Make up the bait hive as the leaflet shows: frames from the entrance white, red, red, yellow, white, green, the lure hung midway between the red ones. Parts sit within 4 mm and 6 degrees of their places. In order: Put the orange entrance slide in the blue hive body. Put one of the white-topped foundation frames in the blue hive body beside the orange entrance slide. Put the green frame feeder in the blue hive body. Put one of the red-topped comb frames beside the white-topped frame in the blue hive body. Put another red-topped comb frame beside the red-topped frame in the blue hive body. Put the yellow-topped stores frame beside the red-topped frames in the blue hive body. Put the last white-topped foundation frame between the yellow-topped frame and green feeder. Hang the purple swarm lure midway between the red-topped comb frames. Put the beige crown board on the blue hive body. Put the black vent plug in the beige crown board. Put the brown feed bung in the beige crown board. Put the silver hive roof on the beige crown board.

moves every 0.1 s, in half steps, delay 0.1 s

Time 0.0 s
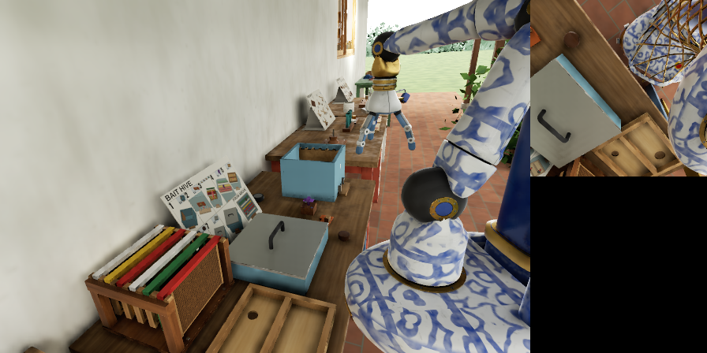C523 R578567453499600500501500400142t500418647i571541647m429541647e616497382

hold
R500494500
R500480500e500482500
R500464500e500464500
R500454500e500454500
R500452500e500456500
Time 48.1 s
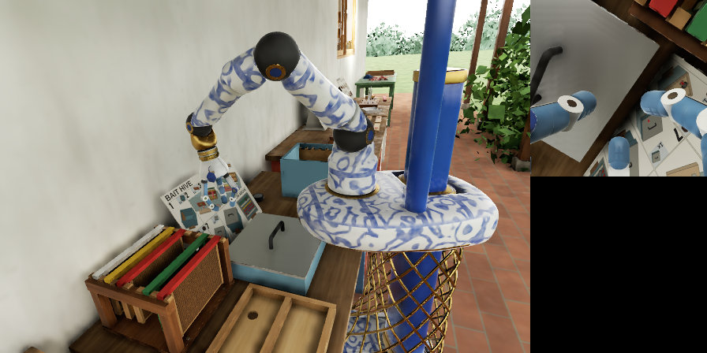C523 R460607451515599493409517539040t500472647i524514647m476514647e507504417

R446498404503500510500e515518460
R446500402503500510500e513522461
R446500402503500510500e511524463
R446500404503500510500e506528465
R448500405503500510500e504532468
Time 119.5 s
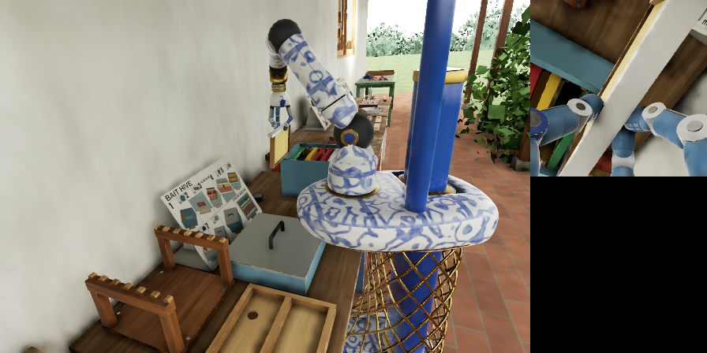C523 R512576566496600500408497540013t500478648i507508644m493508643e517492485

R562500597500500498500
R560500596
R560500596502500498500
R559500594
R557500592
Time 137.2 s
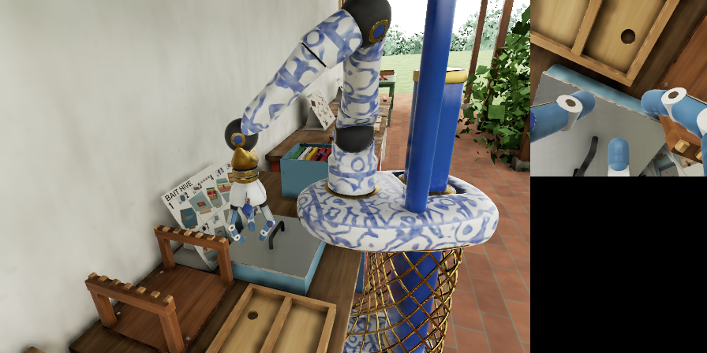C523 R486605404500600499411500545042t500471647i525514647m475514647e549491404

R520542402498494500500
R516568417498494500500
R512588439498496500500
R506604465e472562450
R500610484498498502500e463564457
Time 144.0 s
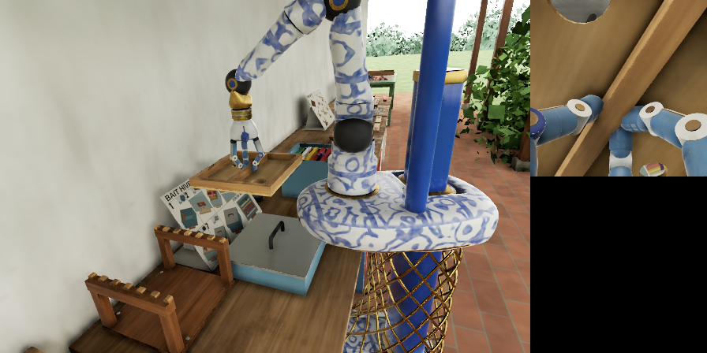C523 R482582469500600499408501540011t500478646i506506642m493506642e546476442

R524496610
R529498608
R535498609e460508511
R541496606
R545496604
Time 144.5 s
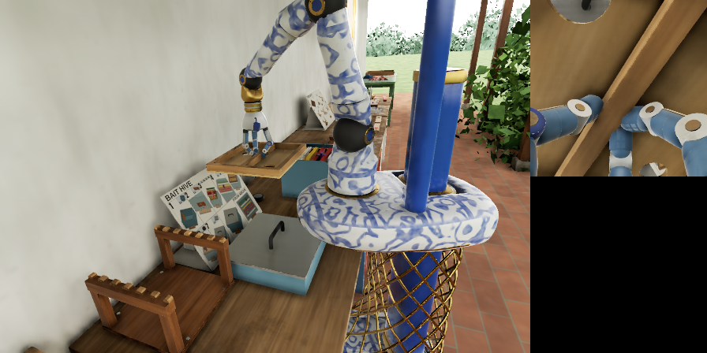C523 R489582498499600498408500540011t500478646i506506642m493506642e539477449

R549498605
R549498603502500498500
R550498601
R554498602e454520547
R556498598e459522553
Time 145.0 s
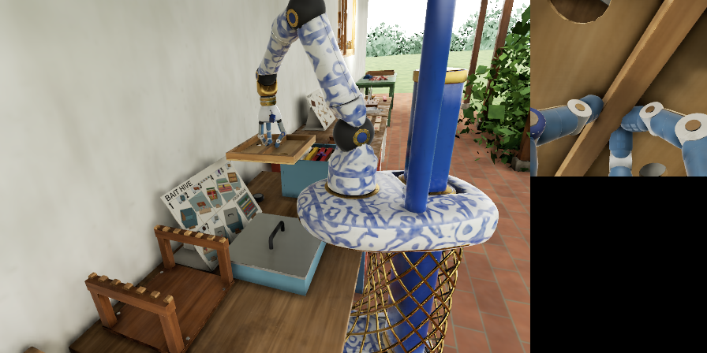C523 R502582525499600499408500540011t500478646i506506642m493506642e529480458

R558496596e468524560
R562496597
R563498595
R563498593
R563496593
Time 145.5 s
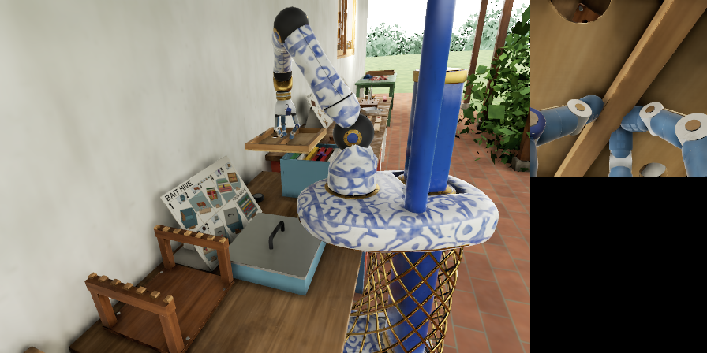C523 R517582551499600499408500540011t500478646i506506642m493506642e521486475

R565496593
R565498593500500500500e501542585
R563498593
R563500593
R563502591
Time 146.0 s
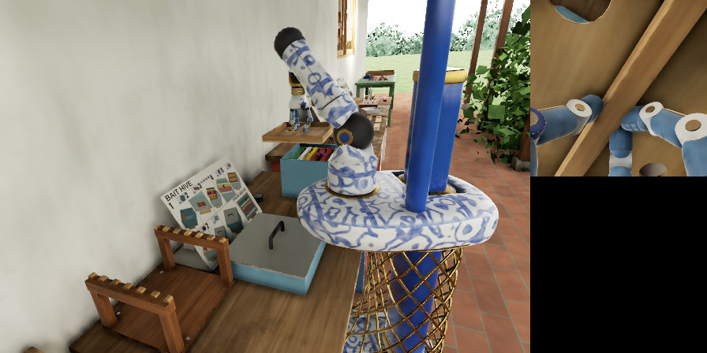C523 R534582576499600498408500539011t500478646i506506642m493506642e521497498

R561512588
R558532586
R548556571
R534578549
R519582529e506552535
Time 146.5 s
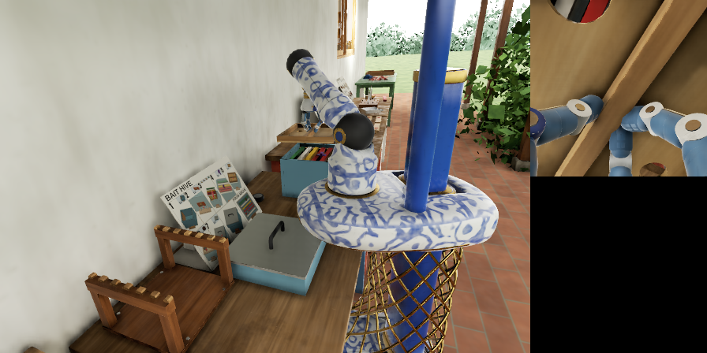C523 R549591598499600498408500539011t500478646i506506642m493506642e531512520

R508568513
R501542504
R498516500
hold
hold
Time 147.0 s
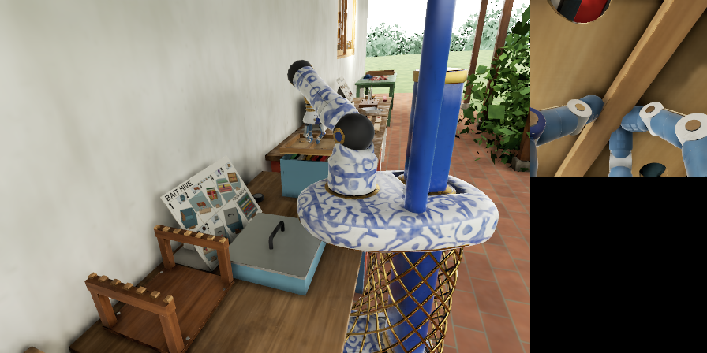C523 R550605601499600499408499540011t500478646i506506642m493506642e532521526

hold
hold
R500516500
R498532500502498502500
R498534500
R500524498t500522489i497490496m503490496
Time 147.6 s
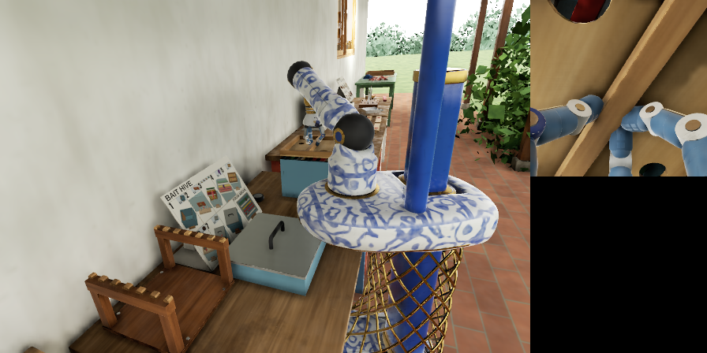C523 R550608601498600500408498539011t500478646i506506642m493506642e532522526

R500512498t500508497i499496499m501496499
R500502500t500499500i501500500m499500500
Rt500499500i501500500m499500500
Rt500499500i502500500m498500500
Rt500499499i503501500m497501500
Rt500496499i508503501m493503501
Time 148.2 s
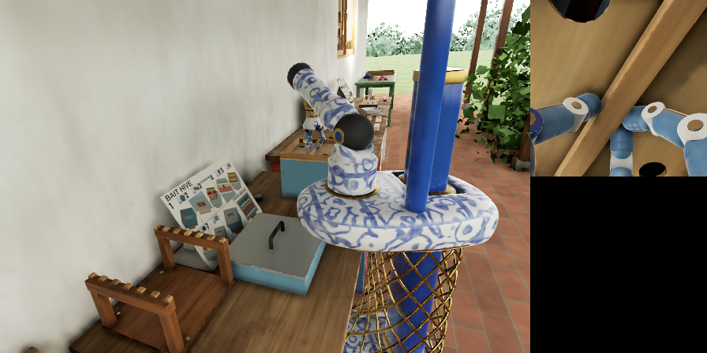C523 R550612601498600500408498539015t500476647i507508643m492508643e532523527

Rt500495499i513505502m487505502
Rt500497500i512504503m489504503
Rt500501501
Rt500503501i504501502
Rm498501501
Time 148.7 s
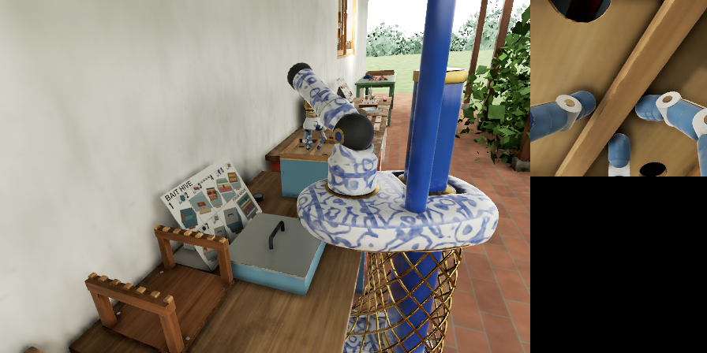C523 R550612601498600500408498539035t500472646i521512645m480512646e532523527

hold
hold
R500484500
R500468500t500497500i502501500m497501500
R498452500t500492500i507504500m493504500
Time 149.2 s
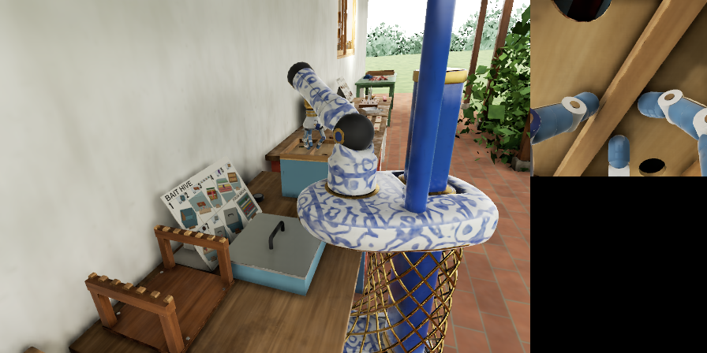C523 R550609601498600500408498539036t500474647i522513647m478513646e532523526

R496444498498498500500t500487500i512507500m488506500
R485456494500496500500t500486500i513507500m487507500
R468478486500494500500i509505500
R440492476500492500500i505503500e461486475
R417498467500490500500
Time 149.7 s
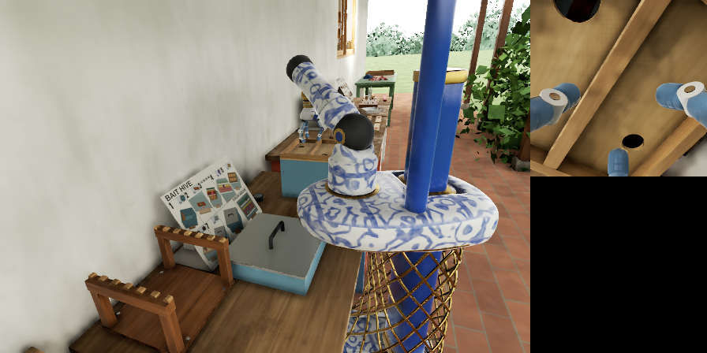C523 R545600599498600500407498536067t500458647i536521647m464521647e531517523

R404498462500488500500
R400498459498488500500
R400498459498488500500
R400502459500488500500
R400504461500486500500e455498460
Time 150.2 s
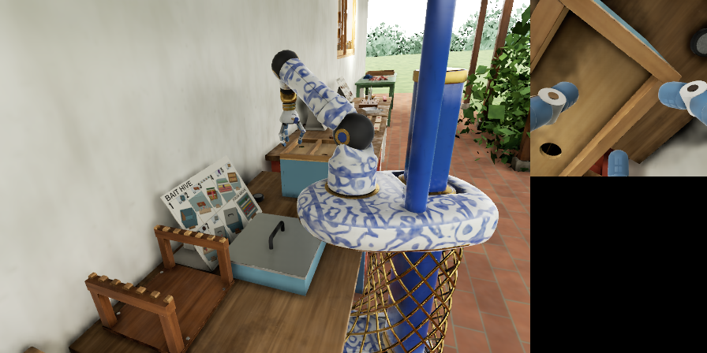C523 R520599588498600500403498525070t500457647i537521647m463521647e518512512

R400508461498486500500
R402520461498486500500
R408534462500484500500
R416552465500482500500
R425568470500484500500
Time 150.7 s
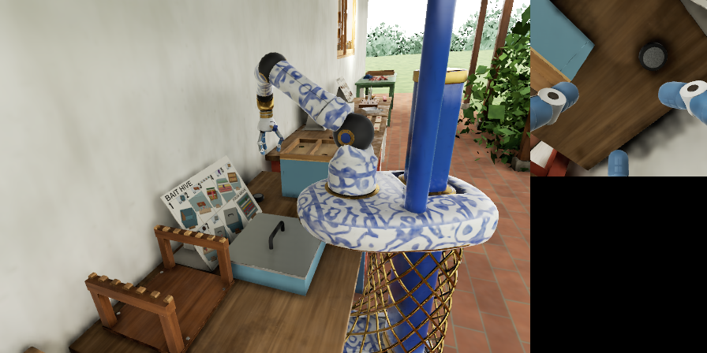C523 R494605577499600499401499512070t500457647i537521647m463521647e507513503

R440582476500484500500
R456594480500484500500e469548504
R471600488502484502500e474554511
R483602494502486502500
R494604497500486500500
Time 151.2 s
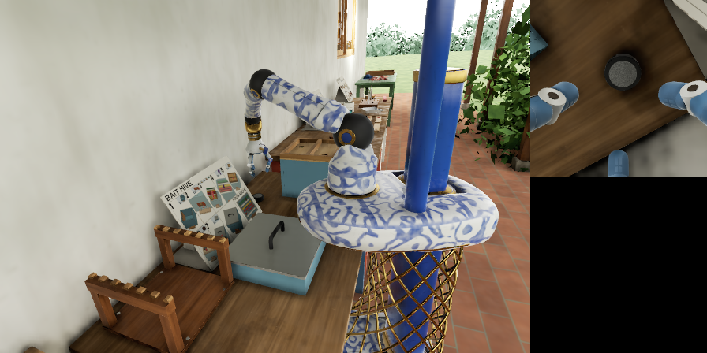C523 R482629572499600499400499497070t500457647i537521647m463521647e499525504

R500600498500488500500
R500580500502490502500
R502556500502494502500
R502530500
hold
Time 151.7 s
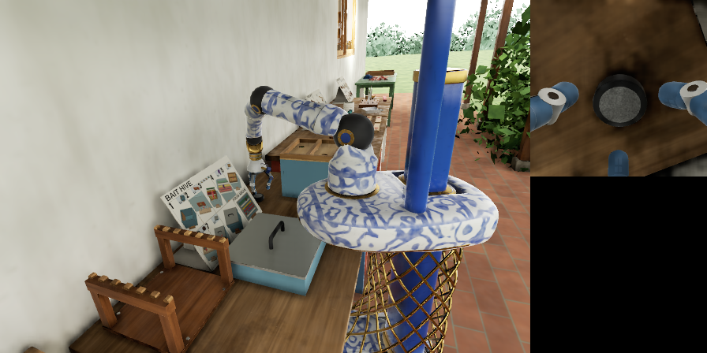C523 R481650572499600499401499488070t500457647i537521647m463521647e498539509

hold
hold
hold
R493514507
R486528512
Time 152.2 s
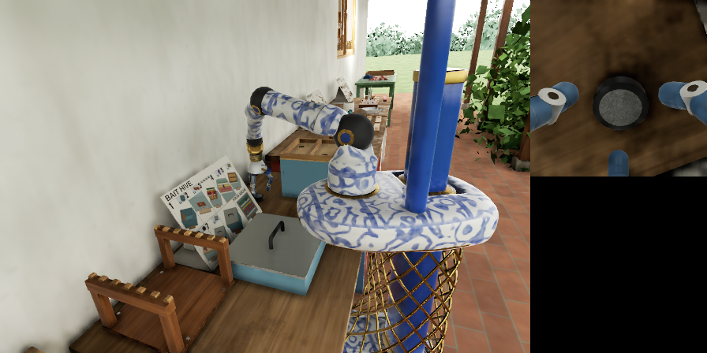C523 R481651572499600499401499489070t500457647i537521647m463521647e498539509

R489534511
R493530505
R498526502
R500524502e496524501
R500516500
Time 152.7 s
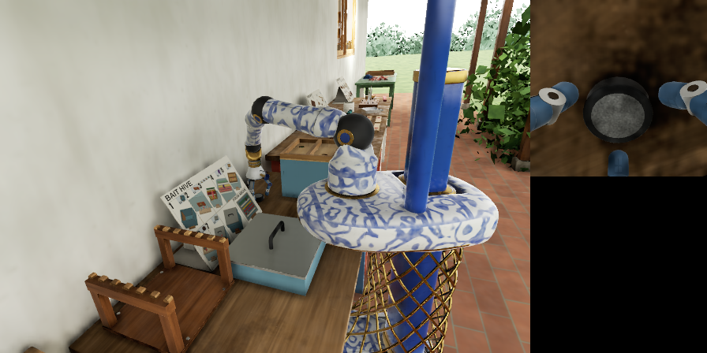C523 R479659574499600499401499489070t500457647i537521647m463521647e498547512

hold
hold
Rt500503500i497499500m502499500
Rt500509500i493496500m507496500
Rt500502500i498499500m502499500
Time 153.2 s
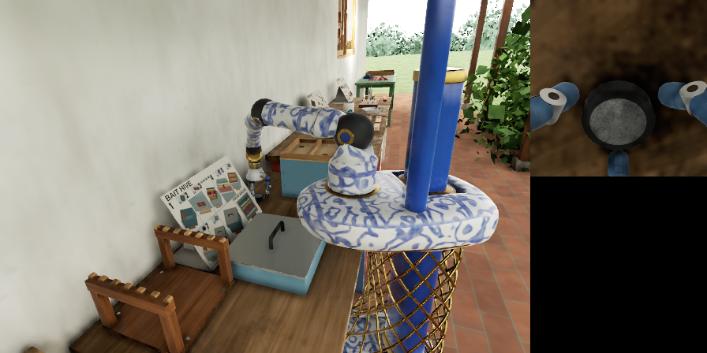C523 R479660574499600499401499489067t500459647i536521647m463521647e498549512

Rt500505499i494496499m507496499
Rt500503500i498499500m502499500
Rt500506500i496497500m504498500
Ri496498500m504498500
Rt500503499i496497499m504498499
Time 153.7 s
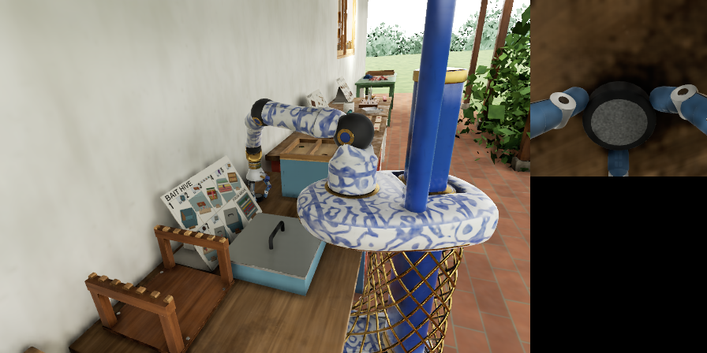C523 R479660574499600499401499489053t500466647i530517647m470517647e498549512

Rt500506498i492495498m508495498
Rt500509497i488493496m511493496
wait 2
R500484500m510495497
R500466500
R500444500500504500500
R500424502500508500500
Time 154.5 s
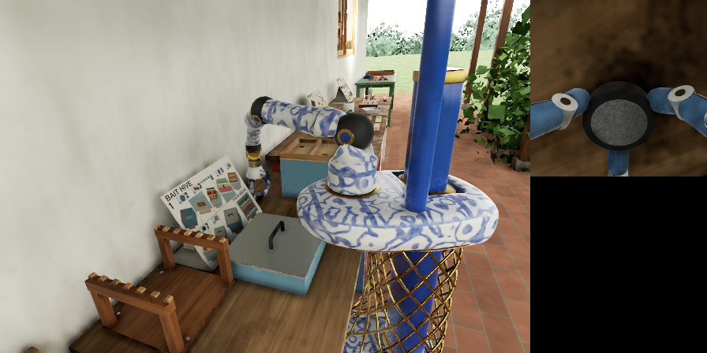C523 R479657574499600499401499489050t500467646i529517646m471516646e497547511

R500406502500516500500
R502396500500522500500
R504392499498524498500
R508390501498526498500e505446474
R520392503498528500500e509446475
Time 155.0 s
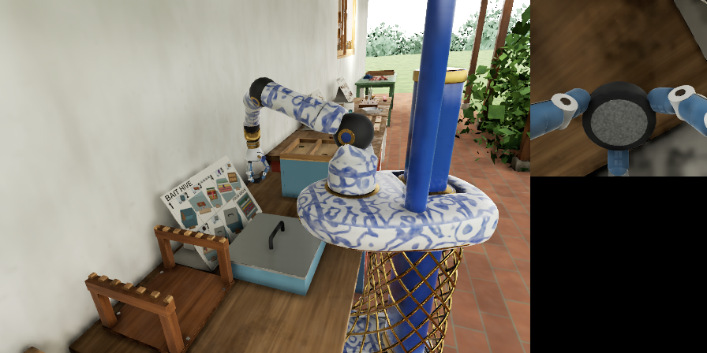C523 R479633574499600500400499504050t500467646i529517646m471516646e498530506

R532398502498528500500
R550406502498530500500
R564414504498532498500
R580430504500532498500
R592446506500532498500
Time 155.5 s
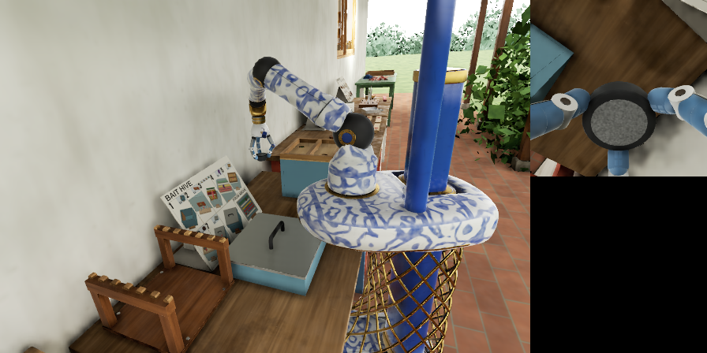C523 R490606574498600500405499530050t500467646i529517646m471516646e503515500

R602462507498532500500e528472502
R606474507498528500500
R606486505498526498500
R608494506498524498500
R610498506500524500500
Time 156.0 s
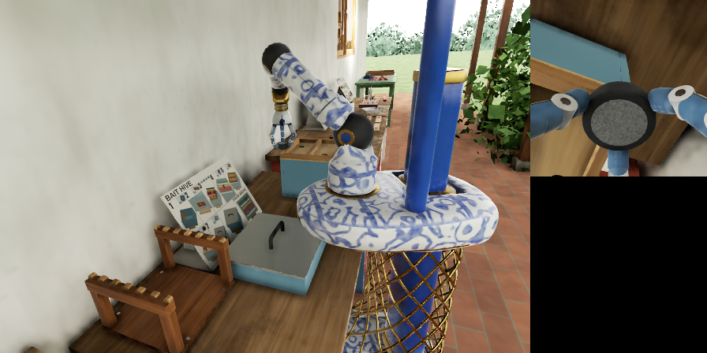C523 R516597576498600500416499555050t500467646i529517646m471516646e512506501

R610500506500524500500e531496524
R608500504500524498500
R606500505498522498500
R600498505498520498500
R588502505500520498500
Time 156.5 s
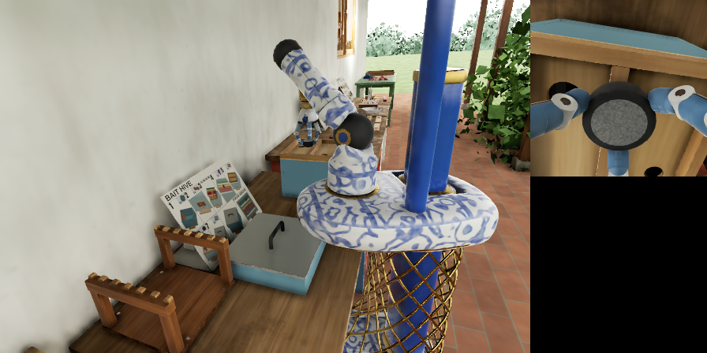C523 R545597578498600500430499572050t500467646i529517646m471516646e521505508

R556514503500516500500
R530522502500512500500
R514516500
R504506499e492508503
Re492506501
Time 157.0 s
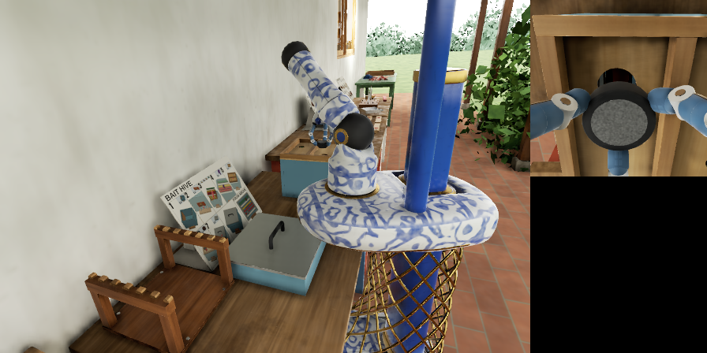C523 R559600579498600499440500580050t500467646i529517646m471516646e527506513

hold
hold
hold
R498518500502500500500
R500536498
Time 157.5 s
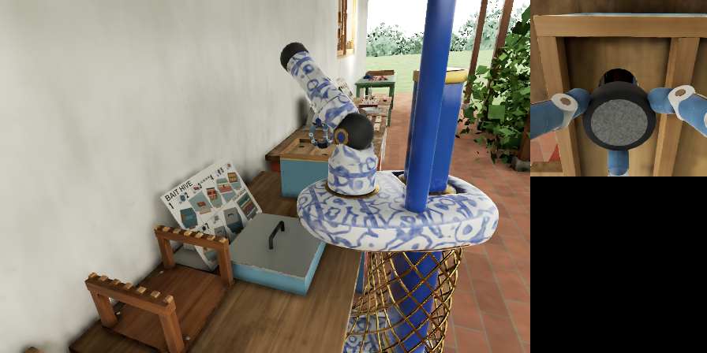C523 R559601579499600500440499580050t500467646i529517646m471516646e526507513

R502546498502500500500
R502542498
R500534498
R500524498t500506498i492495497m508496498
R500512500t500502499i497498499m503499499
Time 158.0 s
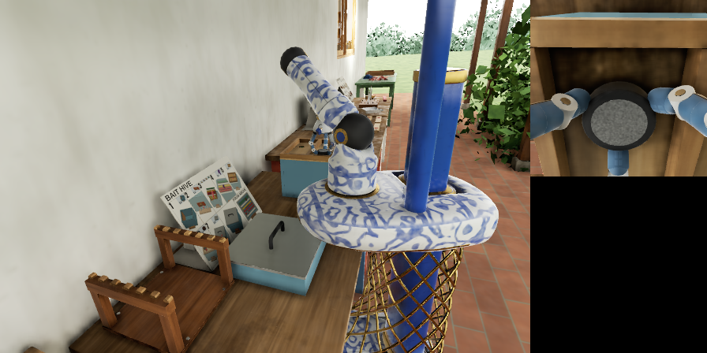C523 R559611579499600501440499580050t500467646i529517646m471516646e526510516

Rt500499500i501500500m499500500
Rt500499500i501501500m499501500
Rt500498500i501501500m498501500
Rt500498500i502501500m498501500
Rt500497500i502501500m498501500
Ri502501500
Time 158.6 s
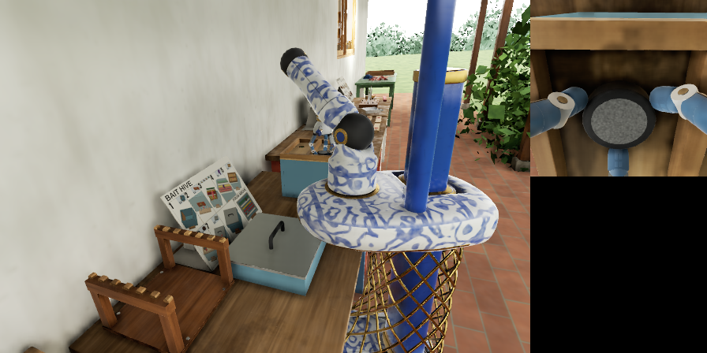C523 R559612579498600501440498580056t500465646i531518646m469518646e526511516

Rt500498500m499501500
Ri501501500
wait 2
R500488500
R500472500t500502500i498499500m502499500
R498452500t500503499i496498499m503498499
R498436500t500502500i498499500m501499500
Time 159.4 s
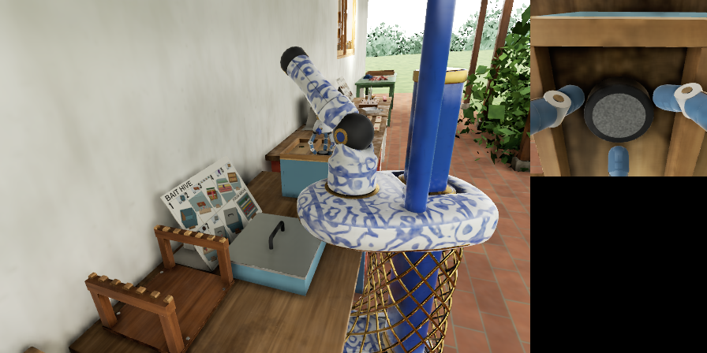C523 R559610579498600501440498580060t500462646i533519647m467519646e526510515

R501422496t500502500i497498500m503499500e501470474
R502416488t500505500i494496499m507496499e502466468
R500428472t500500501i501500500m500500501e501462460
R499450458e500460456
R500472452e499466460
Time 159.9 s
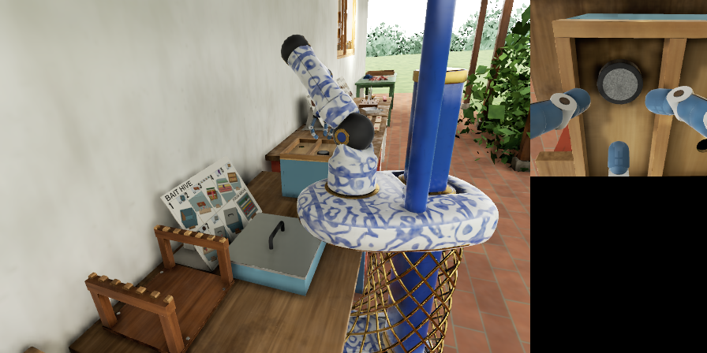C523 R559591576498600501440498580048t500467646i528516646m473516646e526501507

R499488458e498476468
R499498476
hold
hold
R500500500
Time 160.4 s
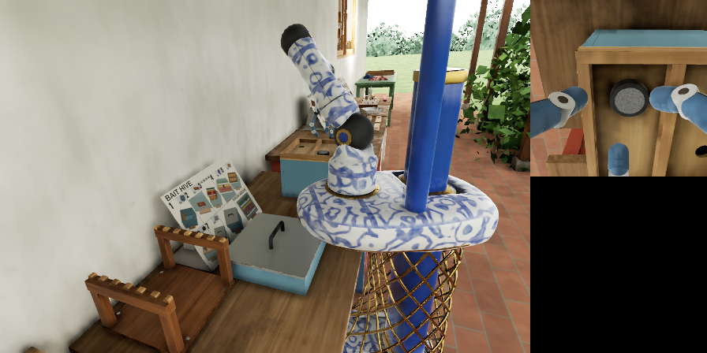C523 R559587568498600501440498580055t500465647i531518646m470518647e526495500

hold
B498498500
B495496500
B491493500
B487490500
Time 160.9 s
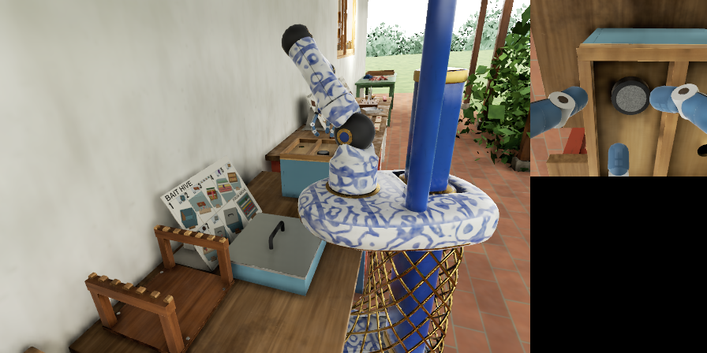C523 R561587569499600501440498580055t500465647i531518646m470518647e527495500

B483487501
B479484501
B476482500
B472480500
B470478501
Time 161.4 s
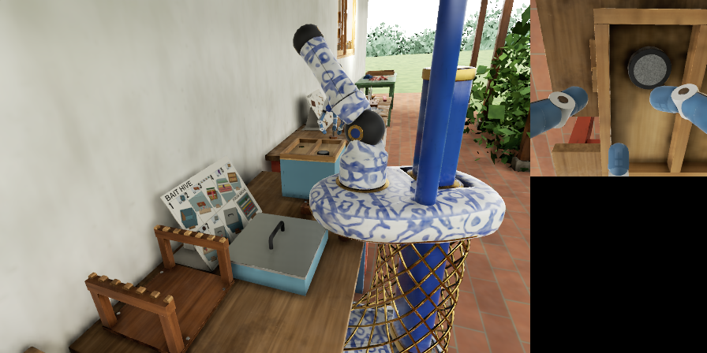C523 R571587577498600501440498580055t500465647i531518646m470518647e537495508

B467475501
B465473501
B463471501
B462471501
B460470501
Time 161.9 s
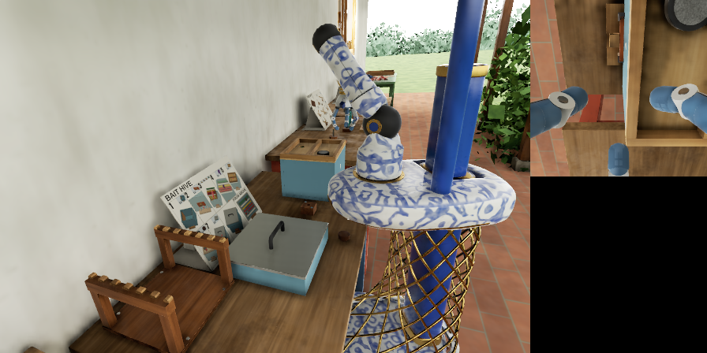C523 R588587591498600501440498580055t500465647i531518646m470518647e554495521

B460470500
B460470500
B459469501
B460470501
B460470501
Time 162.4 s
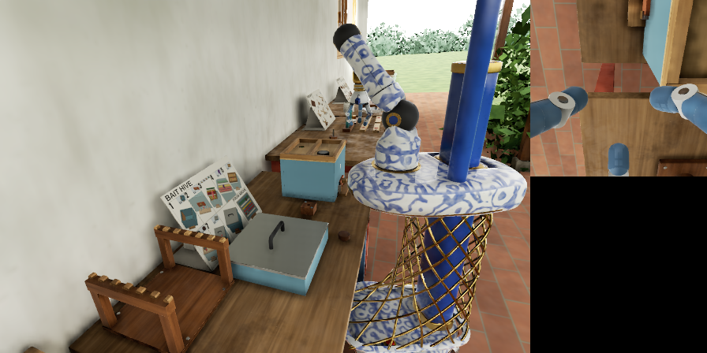C523 R609587608498600501439498580055t500465647i531518646m470518647e575495538

B462471501
B464472501
B466474501
B468476500
B471478500
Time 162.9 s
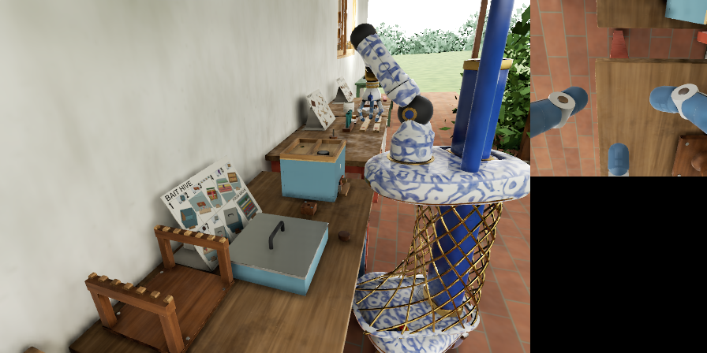C523 R628587623498600501439498579055t500465647i531518646m470518647e594495554

B474480501
B476482501
B480485500
B484488500
B488491500
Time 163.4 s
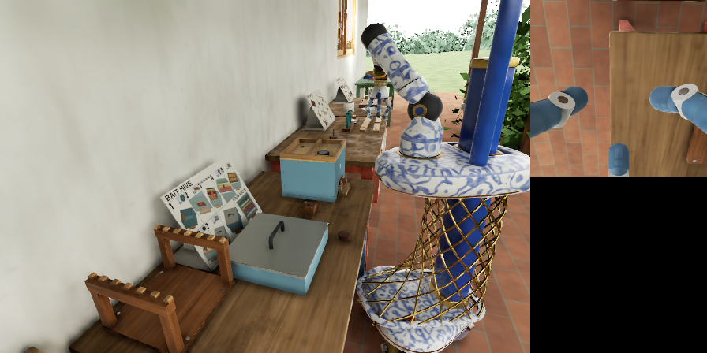C523 R641587633498600501439498579055t500465647i531518646m470518647e607495564

B492494500
B496497500
hold
hold
R496500498
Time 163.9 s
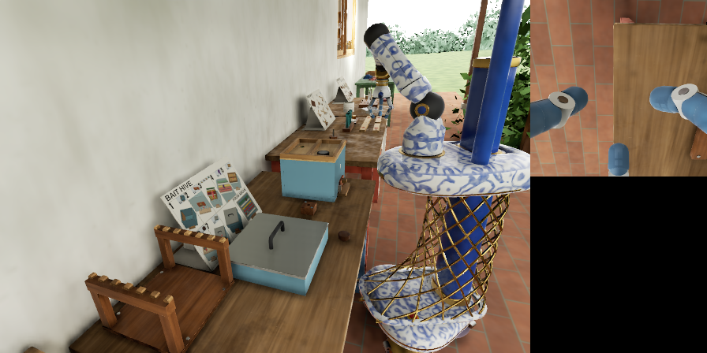C523 R643587635498600501439498579055t500465647i531518646m470518647e611495567

R482500482500496500500
R463498461500492500500
R441498440500486500500
R426498428500484500500
R421500422500482500500
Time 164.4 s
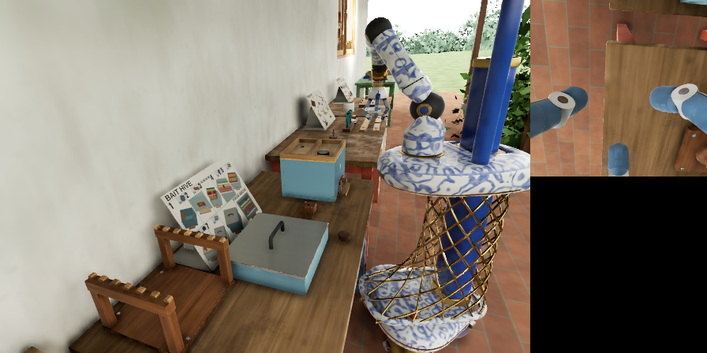C523 R634587626498600501433498574055t500465647i531518646m470518647e610491559

R421500420498482500500e498470417
R421500420498482500500e502476420
R419498421498482500500
R419498419498482500500
R419500419498482500500
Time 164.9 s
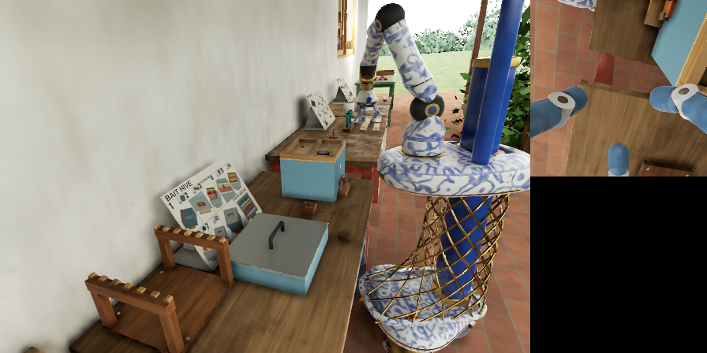C523 R613587604499600501422498563055t500465647i531518646m470518647e611483536

R419500421498482502500
R419500423498482502500e515492445
R417498421498482500500e509496447
R419498419500482500500e508498451
R421500420500482502500e508500455
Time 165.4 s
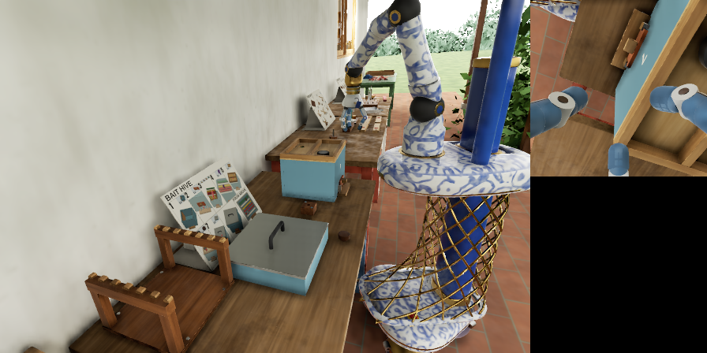C523 R592587583499600501413499549055t500465647i531518646m470518647e615479520

R424500416498482502500
R431498411498482502500
R437498405498482502500
R444500400498482502500
R450500399498482502500e516506456
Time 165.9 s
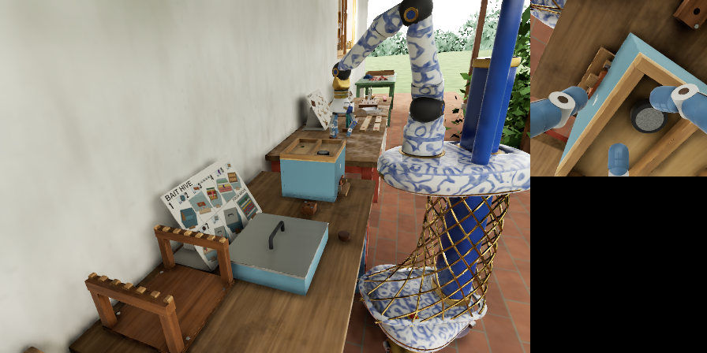C523 R574587559499600501406499534055t500465647i531518646m470518647e618480507

R459500394498482500500
R467498393498482500500
R471498392498482502500
R476500390498482502500
R482500389498482502500e527508461
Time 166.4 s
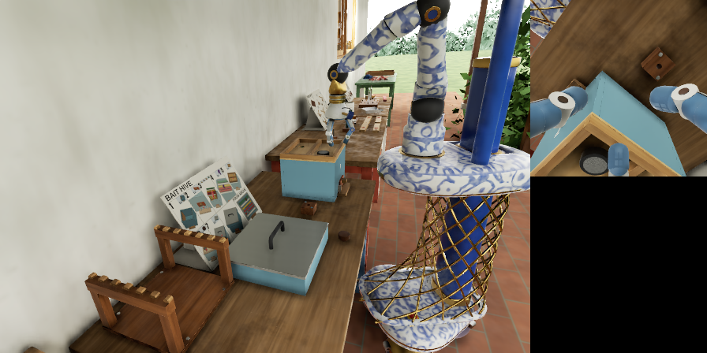C523 R565587530499600501402499517055t500465647i531518646m470518647e624481495

R486500385498482500500
R490500384498482500500
R494500388498482500500
R496506387498480502500e522514467
R498518389498482502500e513520461
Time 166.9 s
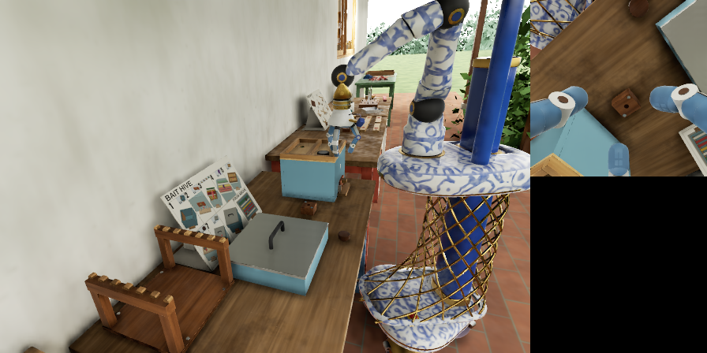C523 R563587500499600501400499501055t500465647i531518646m470518647e632484485

R498542401498484500500e497526457
R498566417498486500500e482532453
R497590443e466538453
R498604468498494500500e453544458
R498612488e444546463
